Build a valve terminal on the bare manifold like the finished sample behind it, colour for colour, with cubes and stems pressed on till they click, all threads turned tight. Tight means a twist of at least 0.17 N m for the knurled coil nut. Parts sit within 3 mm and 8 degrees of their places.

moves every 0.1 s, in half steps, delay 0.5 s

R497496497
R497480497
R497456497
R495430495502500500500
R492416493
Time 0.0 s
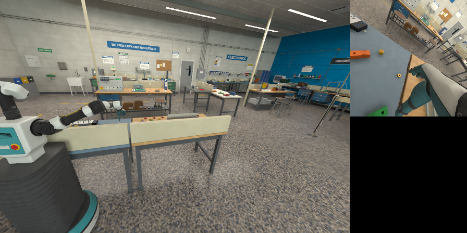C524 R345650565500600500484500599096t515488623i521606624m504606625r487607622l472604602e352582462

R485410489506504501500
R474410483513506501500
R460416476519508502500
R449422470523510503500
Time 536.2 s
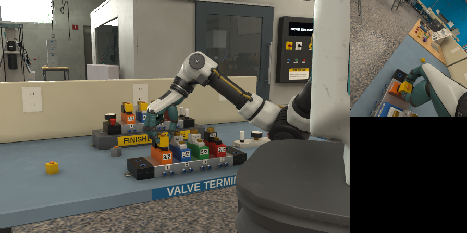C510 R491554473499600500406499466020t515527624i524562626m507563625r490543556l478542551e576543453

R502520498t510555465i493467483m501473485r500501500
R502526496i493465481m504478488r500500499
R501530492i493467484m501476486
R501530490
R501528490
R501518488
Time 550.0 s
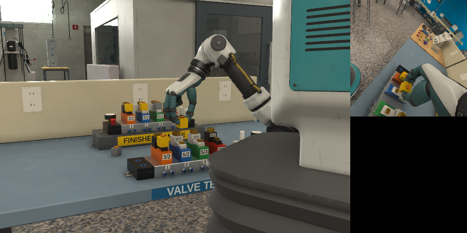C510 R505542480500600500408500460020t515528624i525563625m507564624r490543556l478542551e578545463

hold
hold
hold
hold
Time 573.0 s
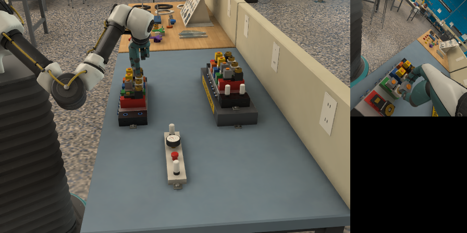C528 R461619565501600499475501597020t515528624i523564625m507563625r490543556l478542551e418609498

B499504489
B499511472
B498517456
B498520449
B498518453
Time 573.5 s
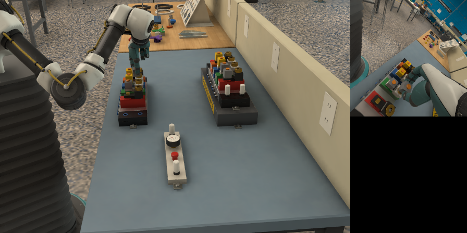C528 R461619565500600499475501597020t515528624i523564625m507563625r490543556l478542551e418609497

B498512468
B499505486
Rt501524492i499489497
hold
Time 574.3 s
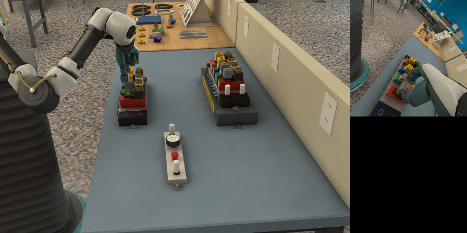C528 R453619550500600499492501600020t515528624i523564625m507563625r490543556l478542551e399609490

hold
hold
hold
hold
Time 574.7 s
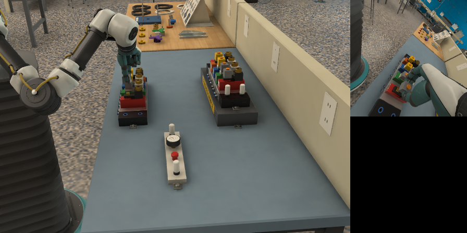C528 R454619549500600499492501600020t515528624i524564625m507563625r490543556l478542551e400609491

hold
hold
hold
R499516503500498500500
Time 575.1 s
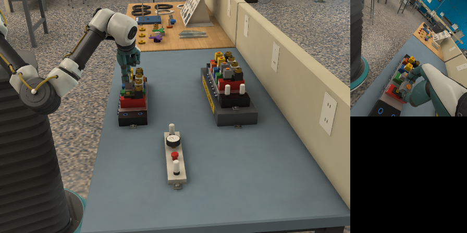C528 R454619549500600499492501600020t515528624i524564625m507563625r490543556l478542551e400609491

R500534504500496500500
R498542505500494500500
R500534504
R499524503502498499500
R498516501
R498512501
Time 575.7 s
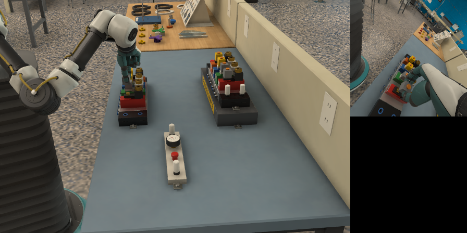C528 R454622550500600499491501600020t515528624i524564625m507563625r490543556l478542551e400610491

R496514502
R496510502
hold
R499498503
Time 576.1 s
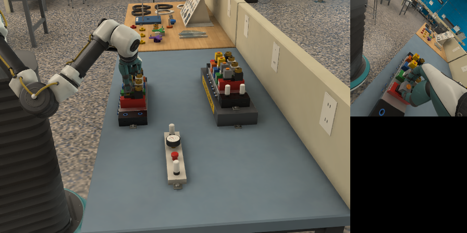C528 R454629550500600500489500599020t515528624i524564625m507563625r490543556l478542551e397614493

hold
hold
hold
R498504501t504538482i498482493m499480490r500500501l501499501
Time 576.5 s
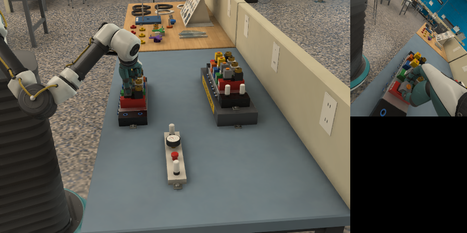C528 R454631550500600500489500599020t515528624i524564625m507563625r490543556l478542551e396615493

R496508502t507552468i496474488m498472484
R496514502t508553466i495474487m497471483
R496520502t508554465i494473487m496469482
R499526503t509554465r499500499
R499530503t510555464i493473487m498470483l500501499
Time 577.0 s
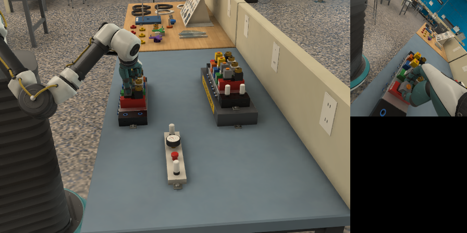C528 R454631550500600500489500599020t515528624i524564625m507563625r490543556l478542551e396615494

hold
hold
R498518501
R498508501
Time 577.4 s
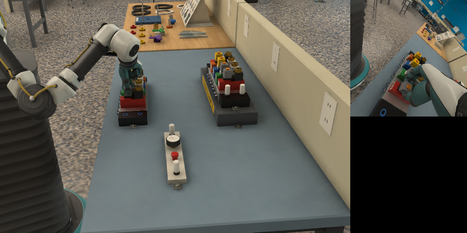C528 R454632550501600500489500599019t514528624i526562624m506562625r490543557l478541552e395616494

R498498501
R498488501
R498488501
R496488502
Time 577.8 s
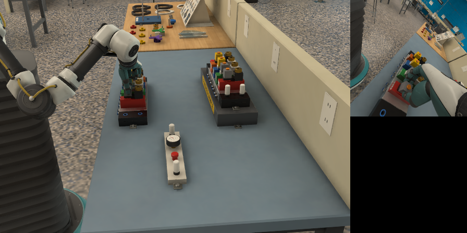C528 R454632550502600500489500599019t515527624i526561624m507561625r489543556l478542551e395616494

hold
hold
Rt504533488i496486495m498484493
Rt500501500i500499500m500499500
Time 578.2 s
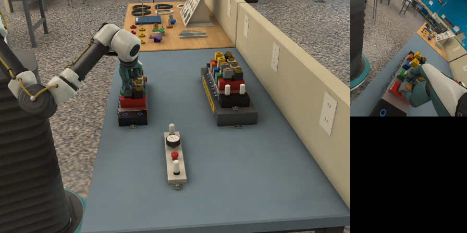C528 R454632550500600500489500599019t515528624i526562624m507562625r489543556l478542551e396615494

Rt500498500i501502500m500502500
Rt500496499i501504499m501504499
Rt500494499i500508500m500508499r500499502l500499501
Rt501496500i499508501r501497504l501497503
Rt501499501i498503501m499504500r500499505l501498506
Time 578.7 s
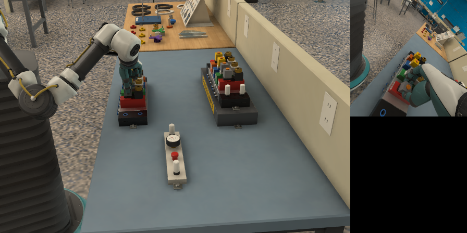C528 R454632550500600500489500599020t515527624i525562625m506562626r489543556l478542551e396615493

Rt500502501r500499503l501498505
R498486501r500500502l500500502
R498462501t500502500m500499500r500500502l500500502
R512444497500506500500r500500502
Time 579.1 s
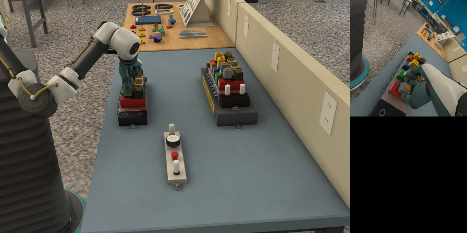C528 R454630550500600500489500599030t514522624i526567624m507567625r490543556l478542551e396615493

R538442487500516500500r500500502
R561456478500524500500r500500502l501500502
R575478472500530500500r500500502
R581498471500534500500m500501500r500500502
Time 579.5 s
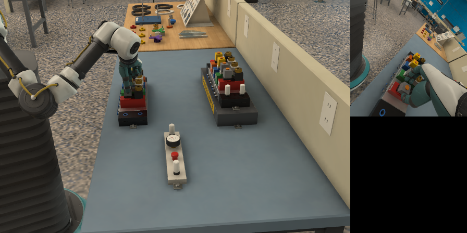C528 R454630550500600500489500599033t515522625i524570625m506571625r490541561l478539556e396615493

R583512470499536498500
R583520470499536498500r500499501
R584530467499536498500
R582536468499534498500
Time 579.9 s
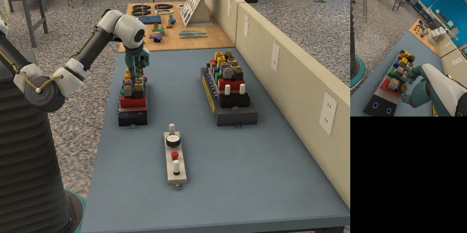C528 R463619547500600500501500600032t515523625i524570625m506570625r490541564l479539559e402609494

R577540471499534498500
R566536476497528499500
R549530482496522497500
R528518489498514496500
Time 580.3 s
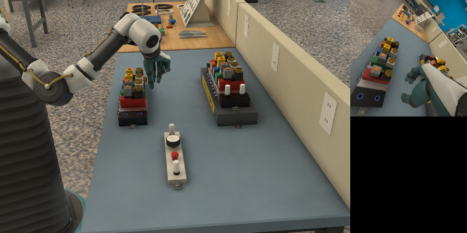C528 R481623540499600501526499596032t515523625i524570625m506571625r490540566l479539560e407608499

R509506496
hold
hold
hold
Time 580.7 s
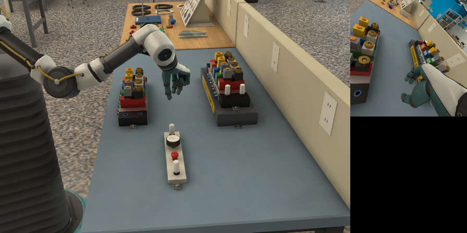C528 R497631535499600500546500589032t515523625i524570625m506571625r490540566l479539560e412606507

B500500499
B502499489
B505498472
B507497456
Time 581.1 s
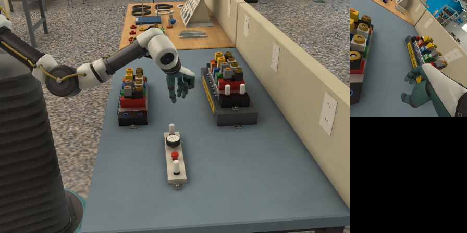C528 R499633534500600500550500586032t515523625i524570625m506571625r490540566l479539560e413605509

B508497449
B508497452
B506498463
B503499483
hold
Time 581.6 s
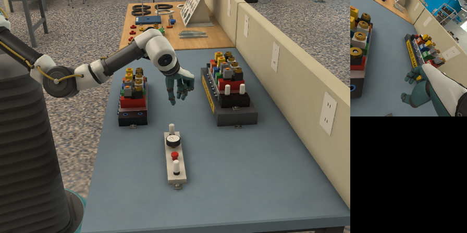C528 R499633527500600500553500585032t515523625i524570625m506571625r490540566l479539560e412605506

hold
hold
hold
hold
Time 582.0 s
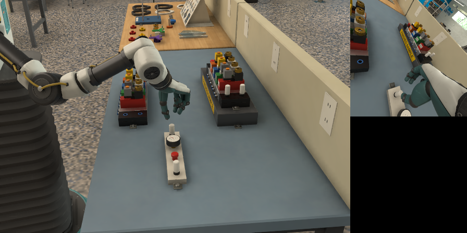C528 R495633504500600500565500576032t515523625i524570625m506571625r490540566l479539560e405605494

hold
hold
hold
R497520499
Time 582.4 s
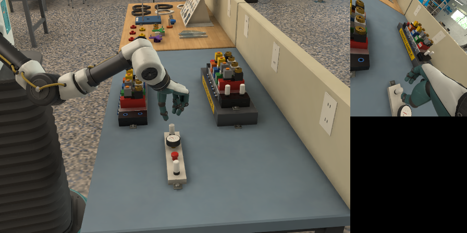C528 R494633503500600500565500576032t515523625i524570625m506571625r490540566l479539560e405605494

R496544497
R497554499500502500500
R498544501
R496524502
R496506502
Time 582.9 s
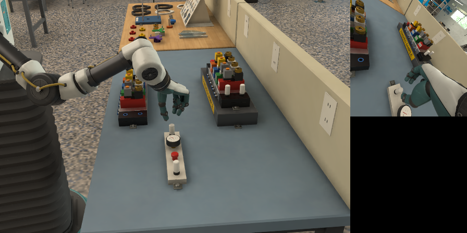C528 R495633503500600500565500576032t515523625i524570625m506571625r490540566l479539560e405605494

hold
hold
Rt500506500i500495500m500495500
hold
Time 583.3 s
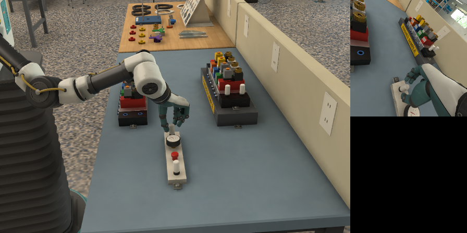C528 R495643502500600500566500575032t515523625i524570625m506571625r490540566l479539560e403608495

Rt500505500i500494500m500495500
Rt500505500i500494500m500495500
Rt500504500i500494500m500495500
Rt500505500i500494500m500495500
Rt500505500i500494500m500495500
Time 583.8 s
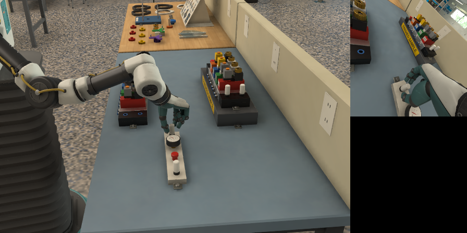C528 R494644502500600500566500576027t515526625i524567626m506568625r490540566l479539560e403608495

Rt500500499i499499500m500495500
Rt500500499m500495500
Rt500506499i499495499m500499499
Rt501514497i499492498m500497498r500501498l500500498
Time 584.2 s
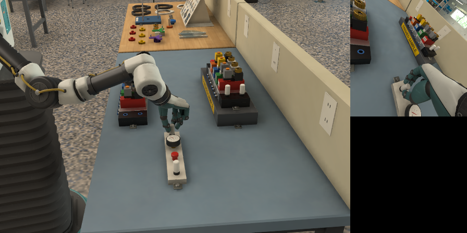C528 R495644502500600500566500576014t515532625i524560626m506562625r490540566l479539560e403608495

Rt501518495i499490497m500495497r500500497
Rr500500497l501500497
Rt502516495m499493497r500500497
Rr500500497l501501498
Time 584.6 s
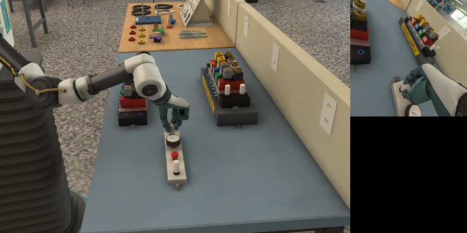C528 R495644502500600500566500576012t515531624i524559626m506557626r490540566l479539560e403608495

Rr500500497l500500498
hold
R498492501i497490497r500501497l500500498
R498472501
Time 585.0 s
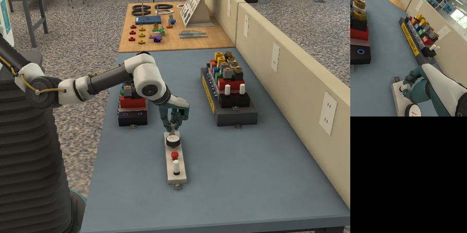C528 R494644502500600500566500576008t514534625i525558626m507558625r490540563l479539557e403608495

R495448504t503515495r500501498l500501498
R477434517
R457436531i498490496r499501498l500501498
R435450546t503517495
